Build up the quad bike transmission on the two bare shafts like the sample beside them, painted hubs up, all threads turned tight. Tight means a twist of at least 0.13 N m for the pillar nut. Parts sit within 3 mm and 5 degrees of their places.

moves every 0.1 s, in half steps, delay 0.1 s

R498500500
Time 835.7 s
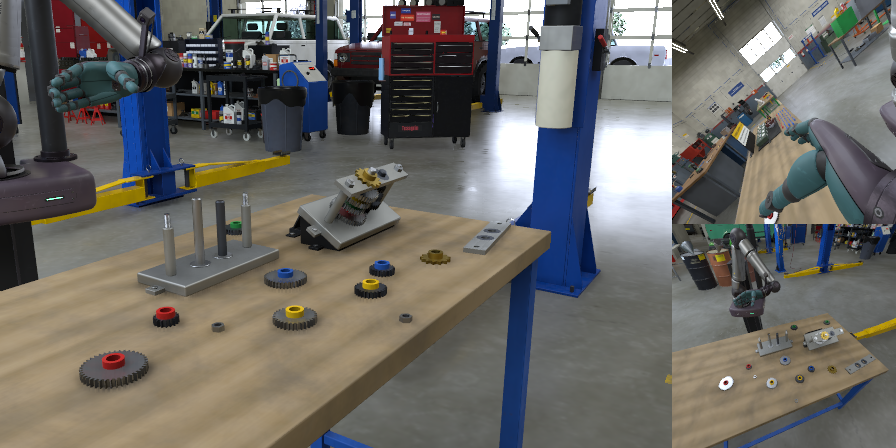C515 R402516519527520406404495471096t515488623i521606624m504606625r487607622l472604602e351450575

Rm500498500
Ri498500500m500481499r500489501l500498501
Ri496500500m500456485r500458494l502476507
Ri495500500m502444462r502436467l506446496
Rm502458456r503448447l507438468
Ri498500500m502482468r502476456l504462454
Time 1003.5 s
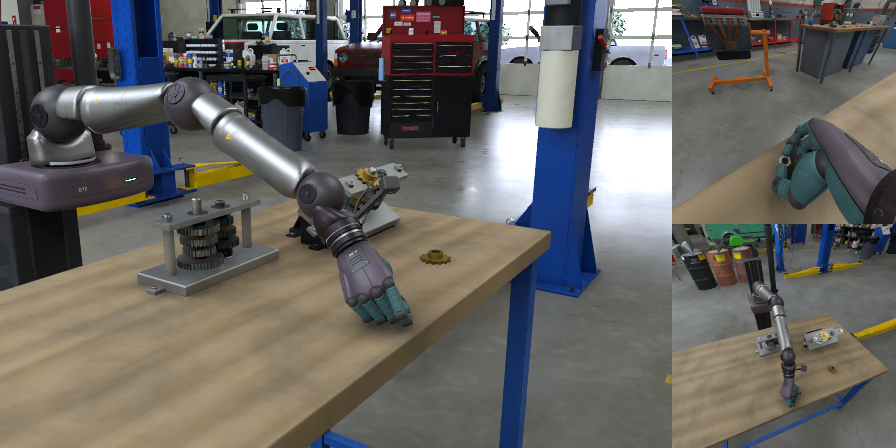C515 R526598474555583502503500400005t518532607i518559609m507545563r490542557l479541552e432525556

R478466520r500501499l500501499
R469472535
R462480547
R466496547
R471510538
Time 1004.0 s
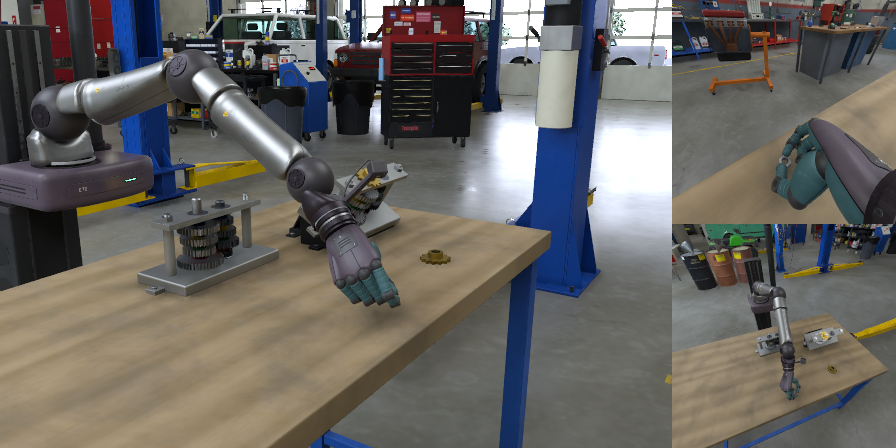C515 R521594481556583502503500400005t518532607i518559609m507545563r490542556l478542551e433511564

R482518523
R491520511
R496520504
R496520500
R498514500
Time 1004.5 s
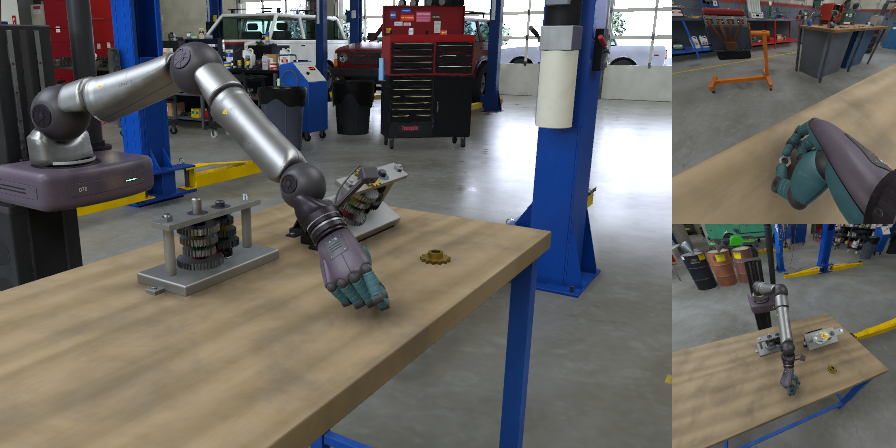C515 R519598484556583502503500400005t518532607i518559609m507545563r490542556l478542551e434511566

hold
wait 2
Rt500504498i501495498
Rt499500500i500499500
Rt500498500i500502500
Rt500495502i499504500
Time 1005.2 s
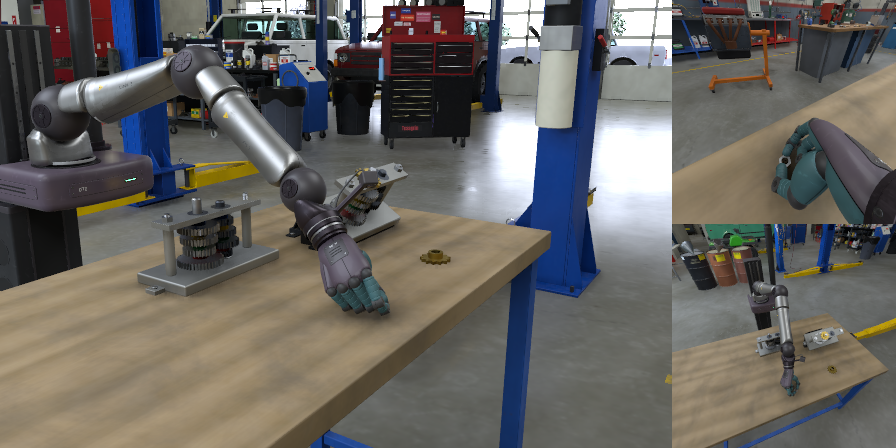C515 R519599484556583502503500400006t518532607i518559609m507545563r490542556l478542551e434512566

Rt499493499i499510499m500499503r500499502l500499501
Rt499493499m500499507r500498506l501497503
Rt499498498i499505499m500498507r500499505l501498505
Rt500501500m499499507r500499503
R496494500498496502500t500502500i500499500m499500505r500500502l500500502
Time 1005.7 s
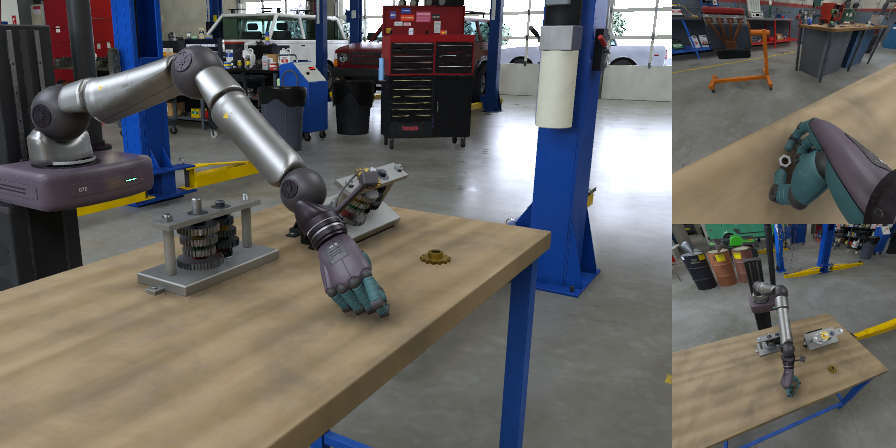C515 R519599484555583502503500400017t517524606i517569608m507543569r490541561l479539555e434512566

R496490500496486506500r500500502l500500503
R498488498491476511500m500501502r500500502
R498486498489468517500r500500502l500500503
R498484498488462519500r500500502
R498482498486460521500r500500502
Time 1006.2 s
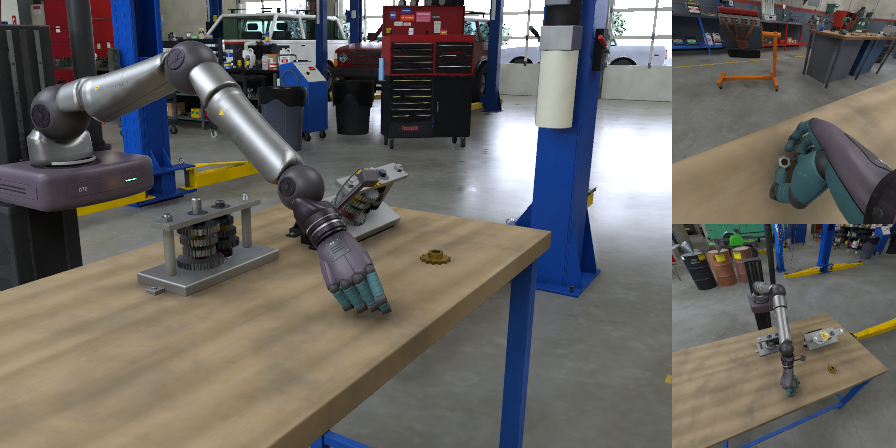C515 R519598484549587505517496402015t517526606i517568608m506544574r490541564l478539558e430509560

R498482498486458521500r500500502
R498484500486458521500
R498482500488458521500
R498484498488460521500
R498484498488460521500
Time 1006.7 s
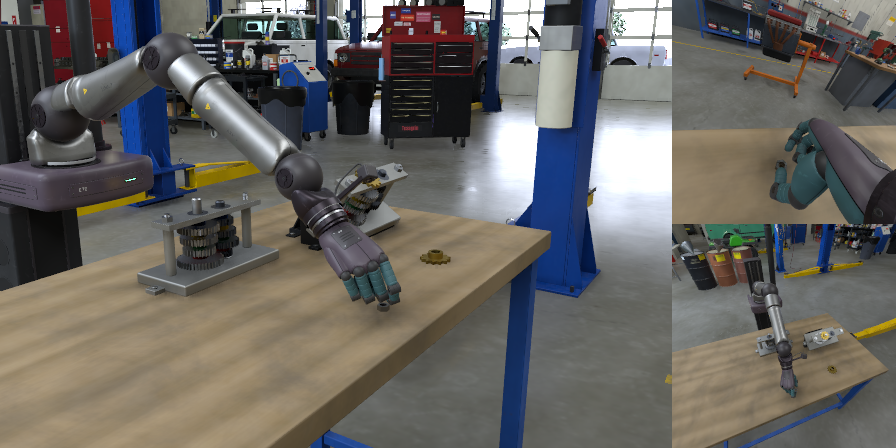C515 R518595484532594509547492412015t517526606i517568608m506544574r490541566l478539559e423507549

R498486500486460521500
R498484500486458521500
R498484500486458521500
R498486500488458521500
R498488500488460521500
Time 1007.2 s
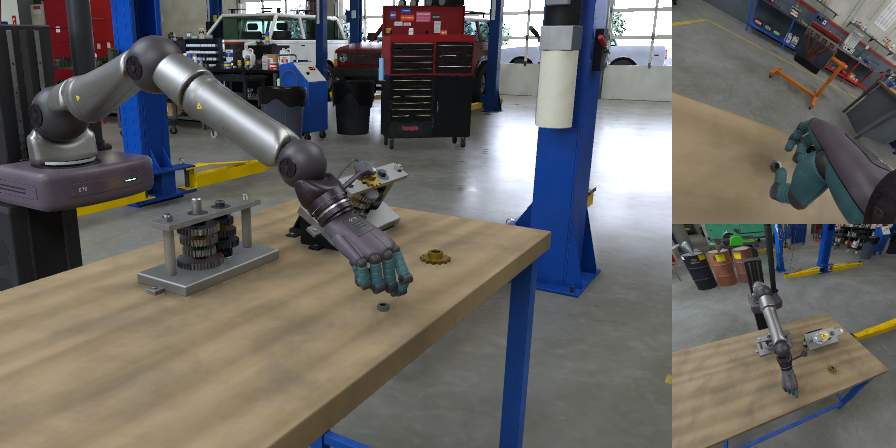C515 R518592484514599506572494431015t517526606i517568608m506544574r490541566l478539559e419509543

R498492500488462519500
R500498500489466517500
R498502500491474513500
R498502500495484508500
hold
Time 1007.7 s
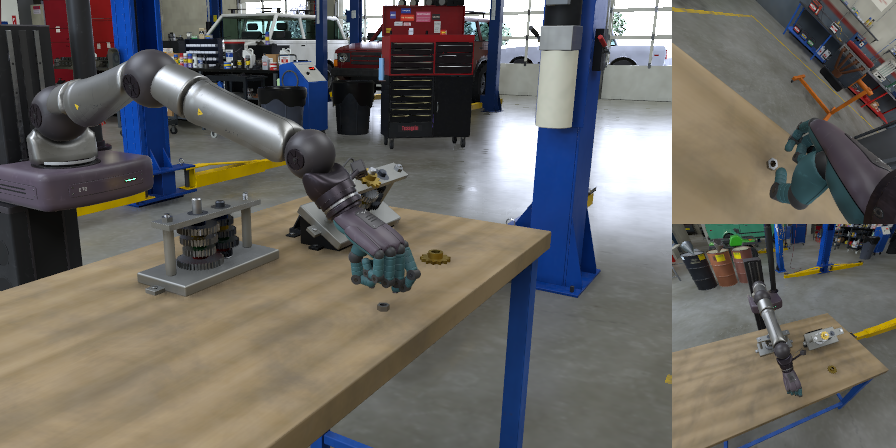C515 R517592484501600500587500451015t517526606i517568608m506544574r490541566l478539559e420515541

hold
hold
hold
R498514504
R497530508500502500500
R497540508
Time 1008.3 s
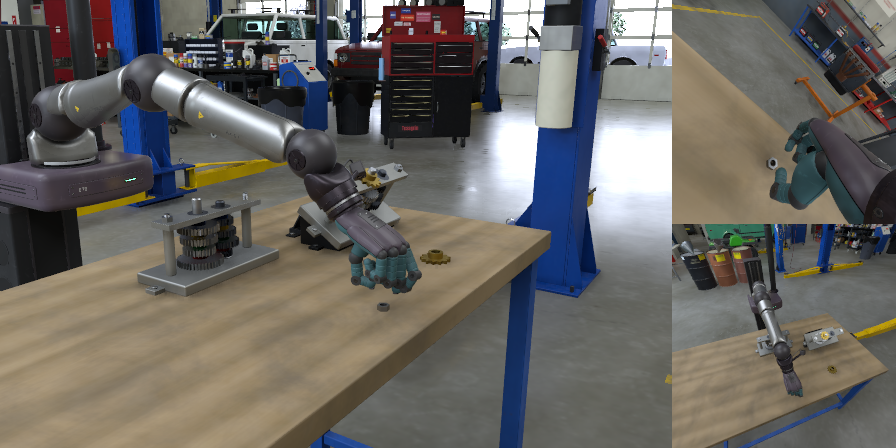C515 R517593484500600500588500453015t517526606i517568608m506544574r490541566l478539559e420516540

R498538504t500505500i500495500
R496526502
Ri501495500
Ri501494500
R498500500t500501500
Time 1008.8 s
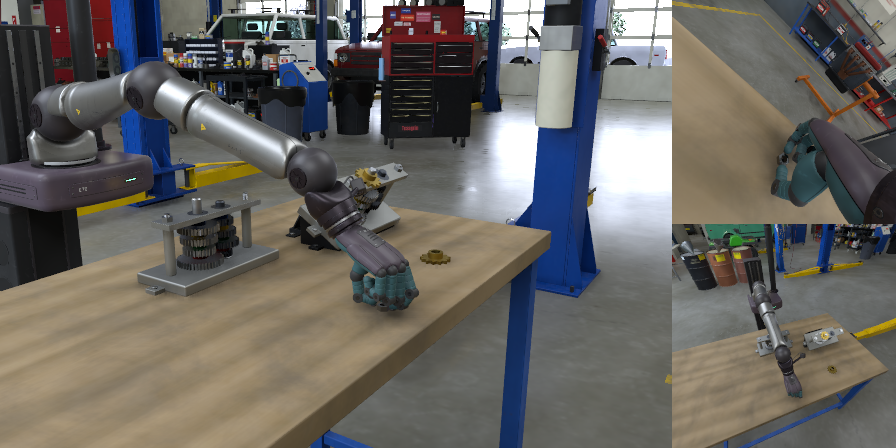C515 R517599484500600500588500452008t517531606i518564608m506544574r490541566l478539559e421519540

Rt500501500i500494500
Rt500499500i500499499
Rt501502498i501497497m500500499r500500499
Rt501506497i501494496m500500497r500500497l501500497
Rt501509496i501492496
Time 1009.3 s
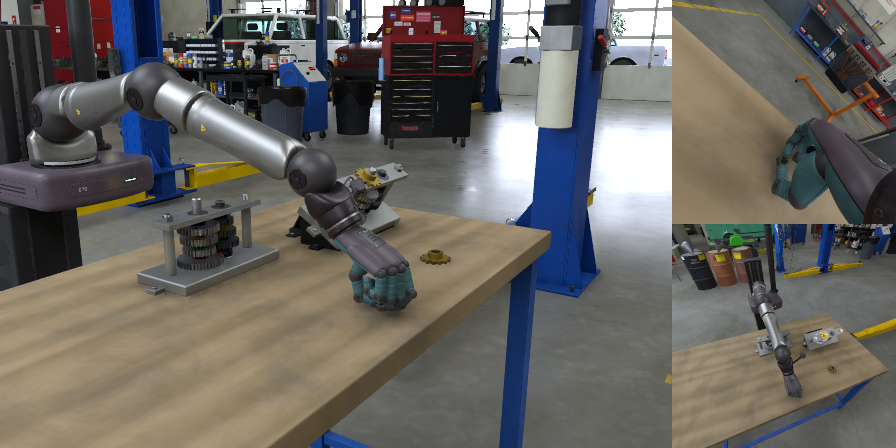C515 R517599484500600500588500452006t518531606i519559607m506544573r490541565l478539559e421519540

Rm500500497r500500497
R498492502t500509496i502490495m500500497r500500497l501501498
R496482504500496500500m500500497l501501498
R495466514500488500500m500500497r500500497l500500498
R492448527500474500500m500500497r500500497l500500498
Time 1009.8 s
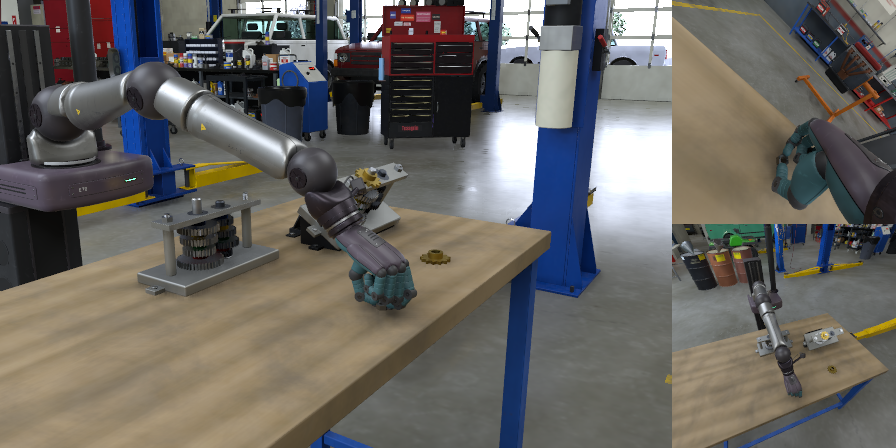C515 R517598485500600500588500453005t518532607i518560608m506544568r490541561l479540555e420517540

R489438539500464500500
R486438547500456500500m500500497r500501497l500501498
R486442551500452500500
R486444551500450500500
R486446551500450498500m500501498r499501499l500501499
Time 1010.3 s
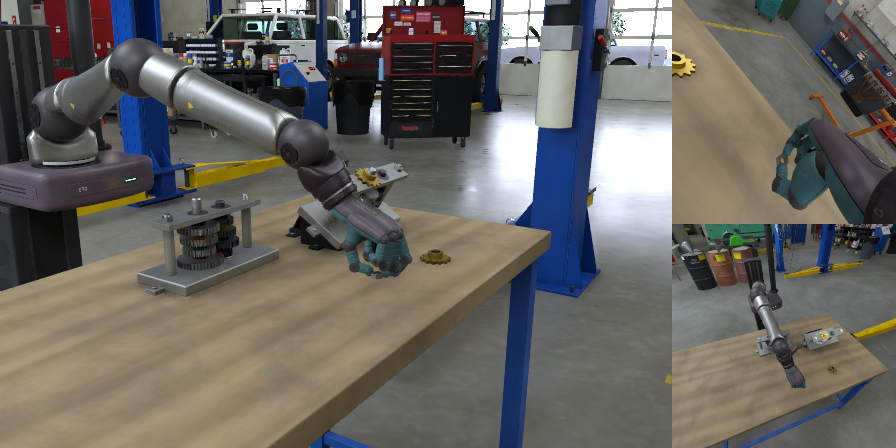C515 R515586493500600499598500479005t518532607i518560608m506544564r491541557l479541552e413507537

R486448551502452498500
R486452551502452500500
R488454551500452500500
R488454551500450500500
R486456551500450500500
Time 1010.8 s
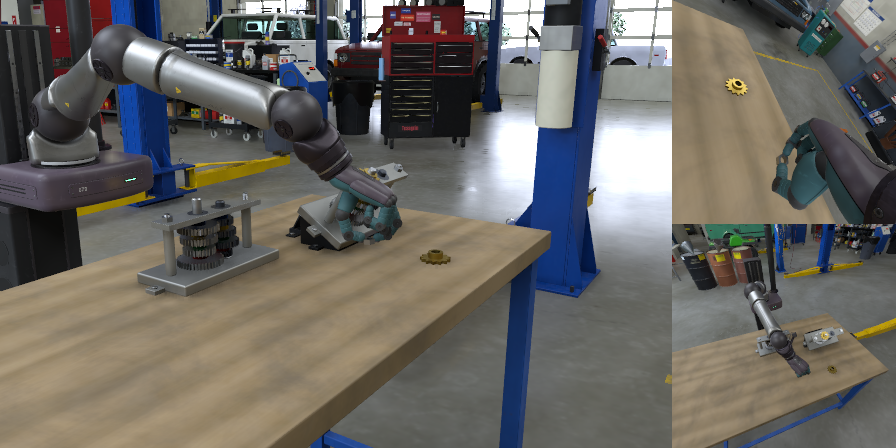C515 R513576504500600499599500515005t518532607i518560608m506545563r490542556l478542551e408503534

R486456551502452500500
R486458551502452500500
R486458551502452500500
R485460553500452500500
R485460555500452500500
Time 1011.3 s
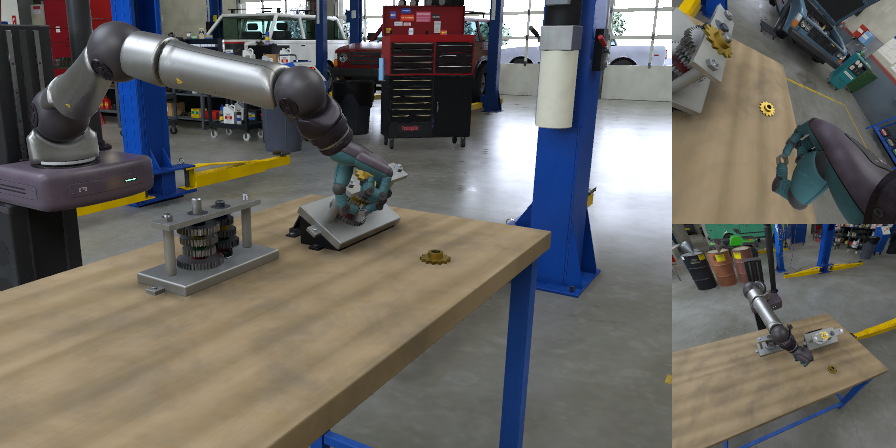C515 R510567514500600500587500549005t518532607i518560608m506545563r490542556l478542551e408502534

R485460557500450500500
R485460559500450500500
R483464563500452502500
R482464567500452502500
R482468571500452502500
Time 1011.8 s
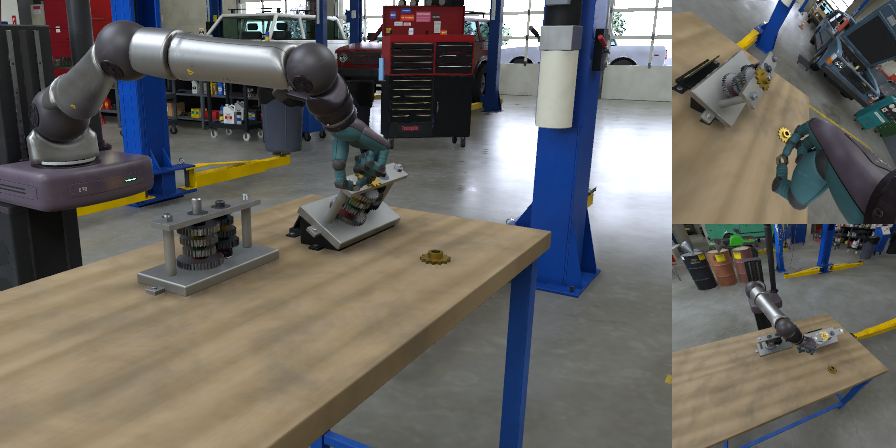C515 R508559527500600500564500576005t518532607i518560608m506545563r490542556l478542551e411501538

R482474571502454500500
R480484567502460500500
R483492553502470500500
hold
hold
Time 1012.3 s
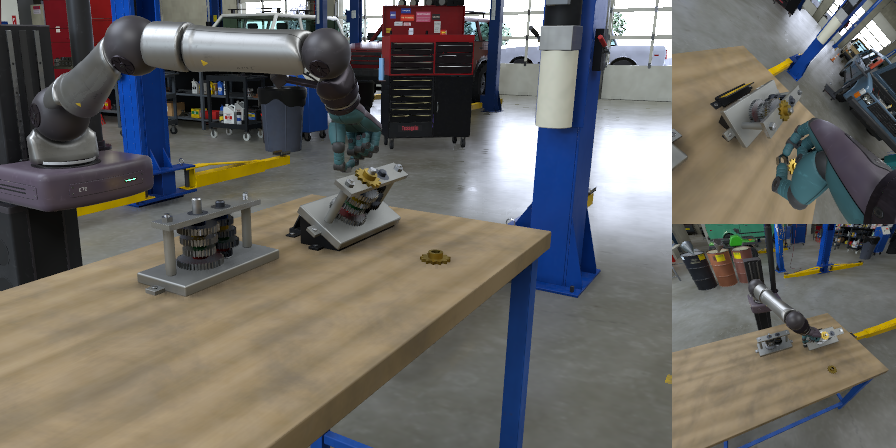C515 R504555540500600500540500592005t518532607i518560608m506545563r490542556l478542551e413500541

R496498504500498500500
hold
hold
R498498500 B499499500
B492496500
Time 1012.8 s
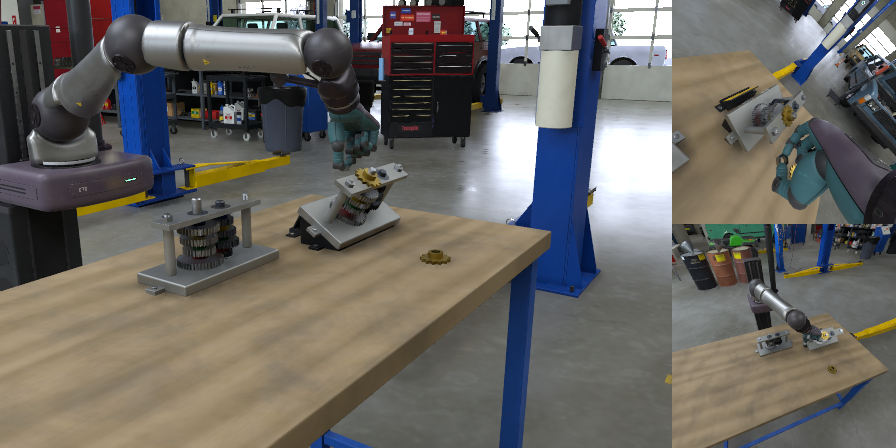C515 R504555541500600500538500593005t518532607i518560608m506545563r490542556l478542551e413500541

B481492500
B467486500
B456481499
B449477499
B446476500
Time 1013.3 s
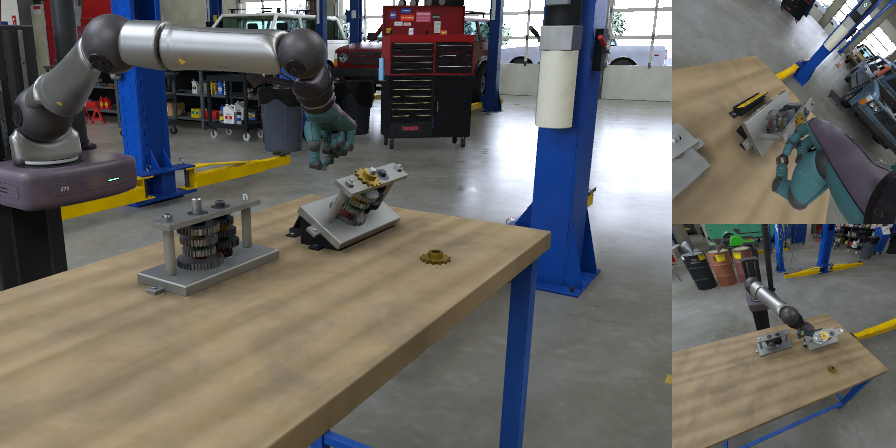C515 R487555544500600500538500592005t518532607i518560608m506545563r490542556l478542551e392499544

B447477500
B453480499
B462483499
B473488500
B486494500
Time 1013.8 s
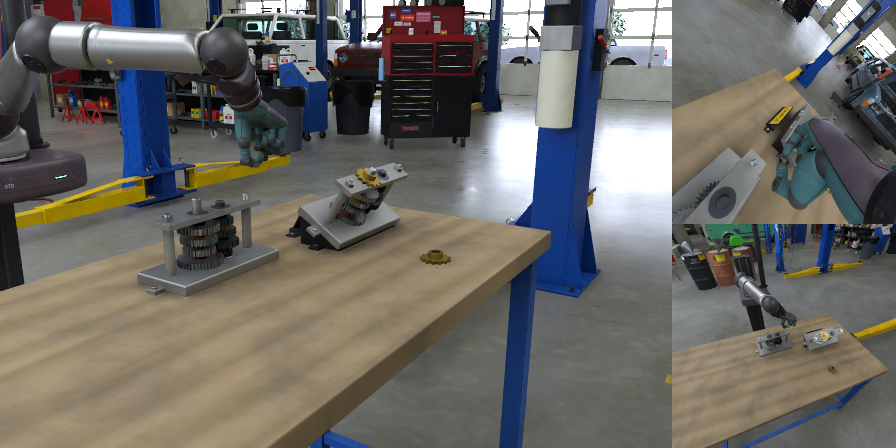C515 R460555548500600500538500592005t518532607i518560608m506545563r490542556l478542551e368500549

hold
hold
hold
hold
hold
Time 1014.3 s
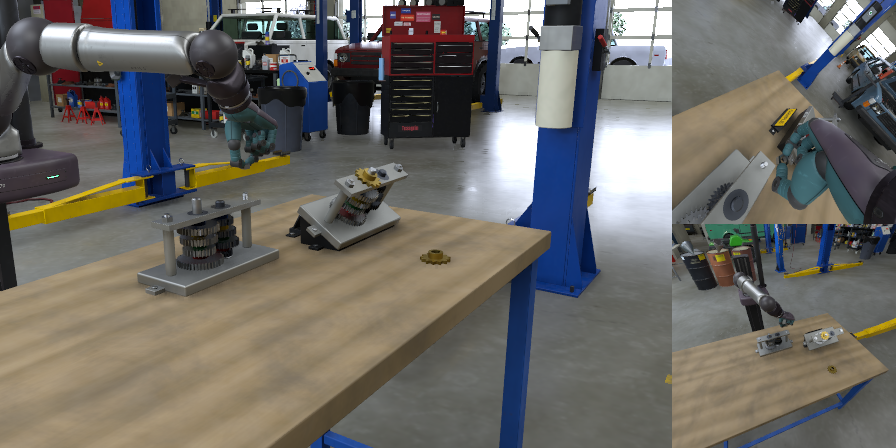C515 R458556548500600500538500592005t518532607i518560608m506545563r490542556l478542551e367500549

hold
hold
R498500500
R496510502
R496524502
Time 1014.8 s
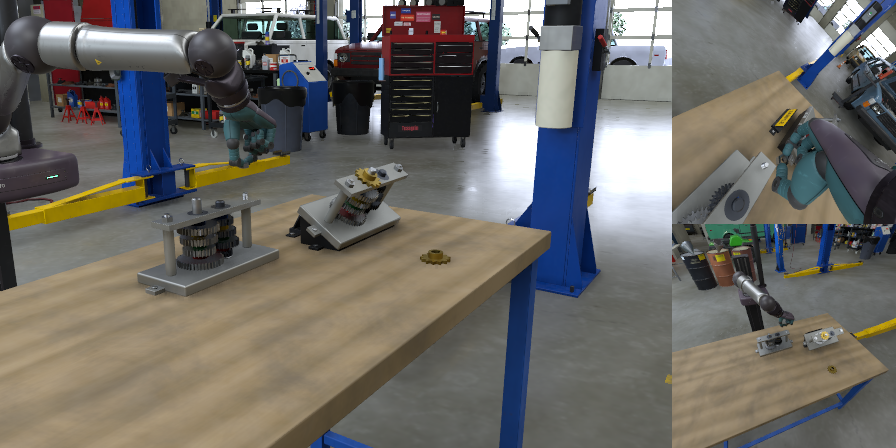C515 R458556549500600500538500592005t518532607i518560608m506545563r490542556l478542551e367500549

R496538502
R498546502
R498546504
R498542502t499509495i502490496r500501499
R496532502
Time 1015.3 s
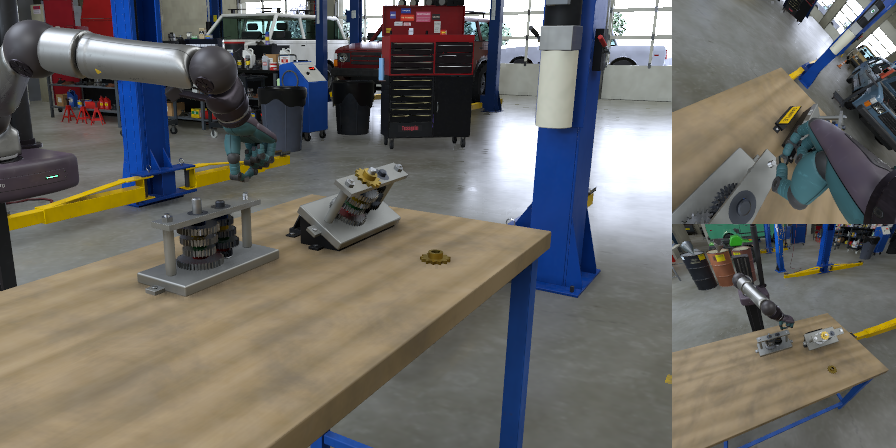C515 R458564549500600500538500592005t518532607i518560608m506545563r490542556l478542551e367502547

R496524500
R496520500
R498518500500508500500
R498512500500544500500
R498504498500584500500
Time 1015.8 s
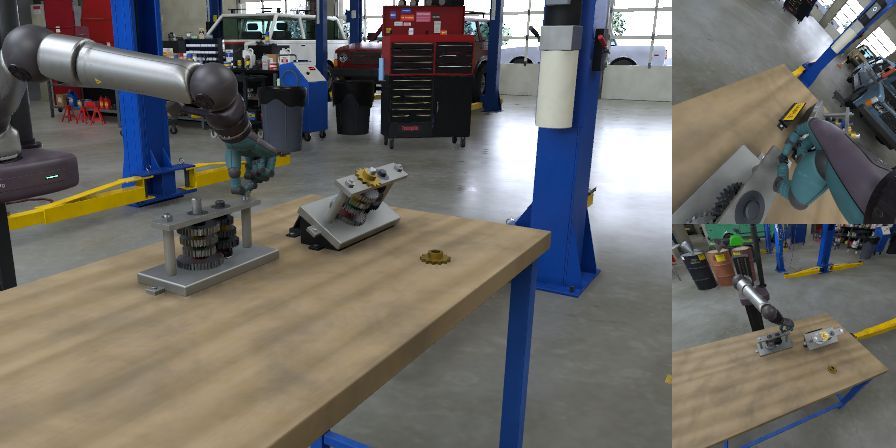C515 R458569549500600500541500591005t516533606i519560609m506545563r490543556l478542551e365502546

R496504498500616500500
R496506498500630498500
R496506498500634498500
R494508499500634500500
R494506499500624500500
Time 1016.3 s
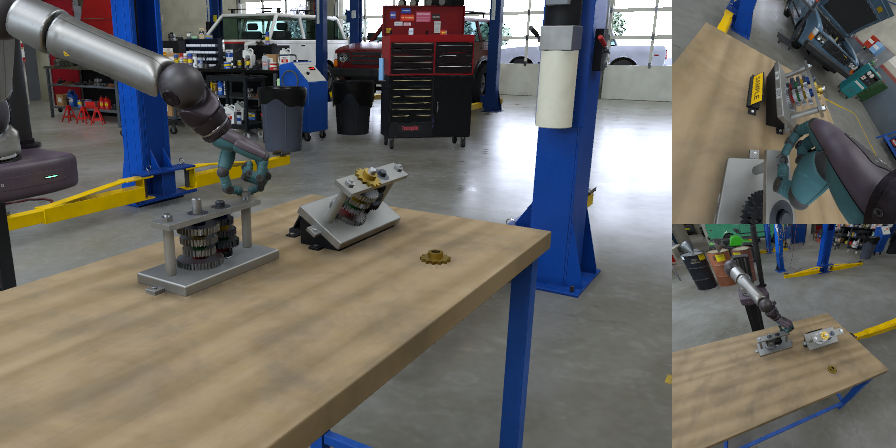C515 R457569549499600500595501531005t516533606i519560609m506545563r490543556l478542551e354478555

R494506499500612498500
R496506500500602498500t502507497i501489494
R496506500500598498500
R496506500500596500500
R496506500498600500500
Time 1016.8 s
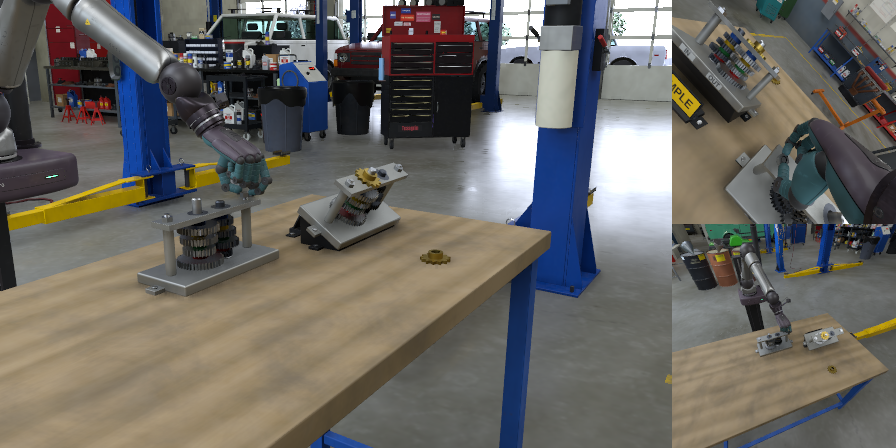C515 R457569549500600501589501454005t516533605i519561609m506545563r490543556l478542551e365469591

R494506499498612502500
R494504501498624502500
R496504502498632500500
R496504502498634500500
R496504502498636500500
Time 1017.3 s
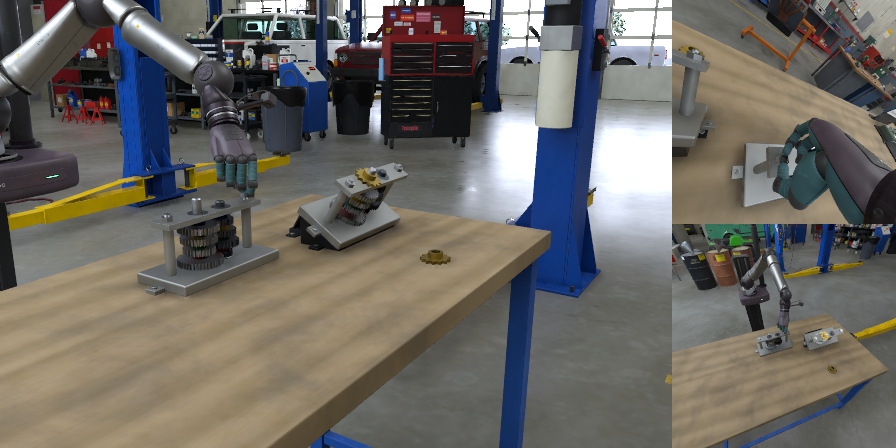C515 R456569549500600502525501403005t517533605i519560609m506545563r490543556l478542551e379485620

R496504504498620502500
R496504502498580502500
hold
hold
hold
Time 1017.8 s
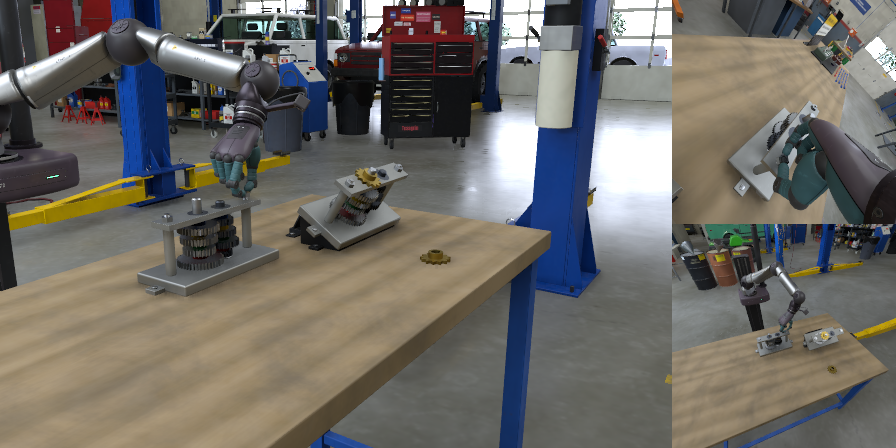C515 R456569549501600500463500407005t517533605i519560609m506545563r490543556l478542551e387499618

hold
Rt501506498i501490495
Rt501503499i501496498
Rt500499500i500501500
Rt500497500i500503500
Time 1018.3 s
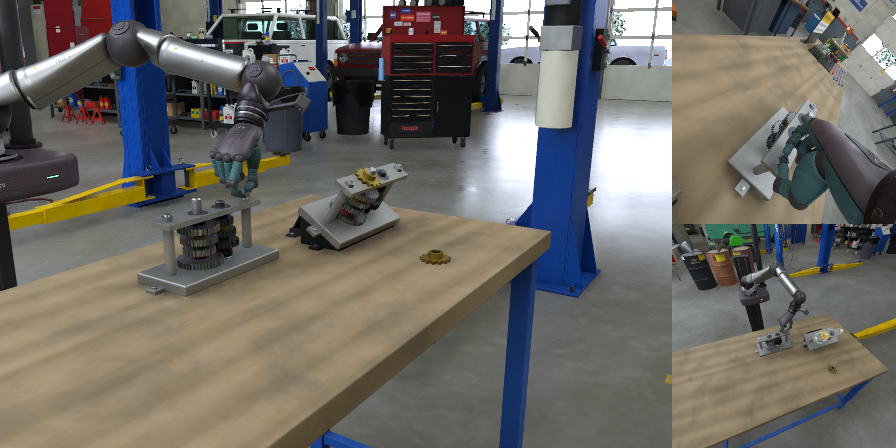C515 R456569549500600500462500407005t517533606i518560609m506545563r490543556l478542551e387499618

Rt499495500i499505500
R496502500i500504500
hold
Rt501501500i500502499m500499503r500499502l500499501
Rt501501501i499501499m500499506r500499504l501497503
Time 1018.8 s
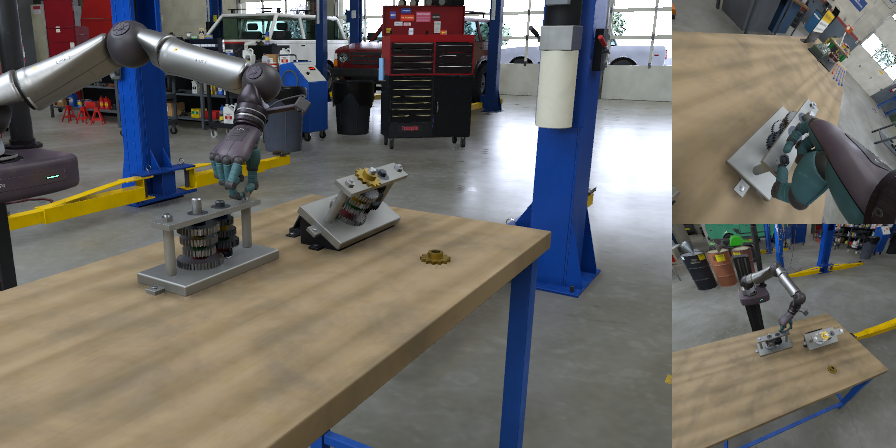C515 R456570549500600500462500408012t516528605i518566609m506545563r490542556l478541551e387499618

R498498500500494500500i499500499r500497505l501498505
R498498500500482500500m500500506r500499506l500499503
R498498498500448500500m500500506l500500502
R496498496500408500500r500500504l500500502
R496496496500376500500m500500503r500500502
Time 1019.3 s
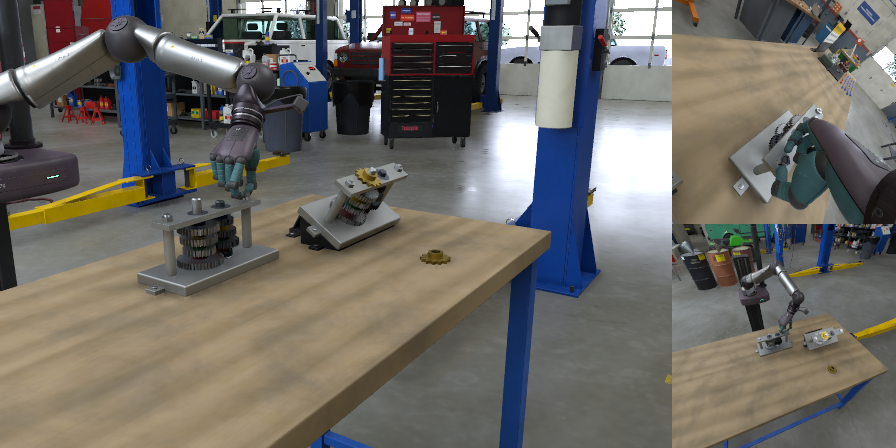C515 R456570549500600500486500401011t517529606i517566608m506544573r490540564l478539556e384493621

R496498498500362500500r500500502
R498498498498366498500l501500502
R498498498498376498500r500500501
R500496500498386496500
R500494500498394496500l500500501
